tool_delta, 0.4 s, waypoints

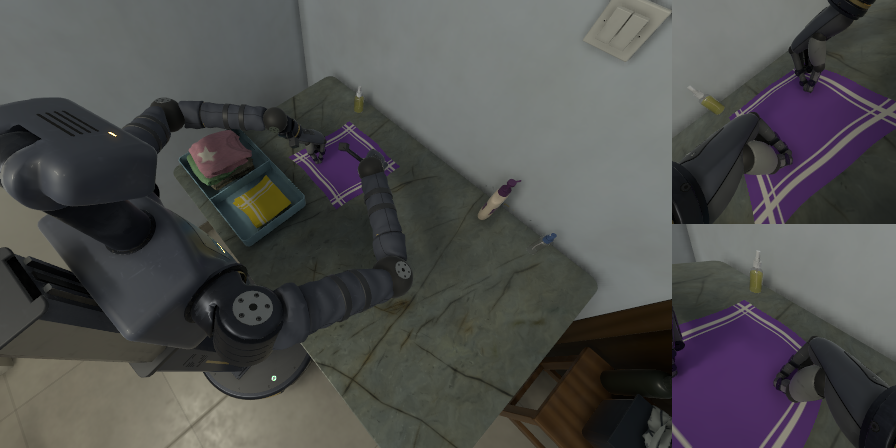R 77 862 637, -28 94 21, 56 -1 83, 0, tips 17 41 124, 17 52 126, 7 45 65, -10 42 58, -22 42 53. L -78 860 675, 9 98 -19, -90 0 -43, 0, tips 13 -41 125, 17 -51 125, 6 -44 64, -10 -42 58, -22 -41 52. Base. Camera 876, -2 90 44, 100 2 0

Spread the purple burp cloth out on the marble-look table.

R468485497501499501501t499506498i501492498m500500500r500500500l501500501 L531497507500500500500t502488496i502510496m500499501r500500500l500500500 B500500500
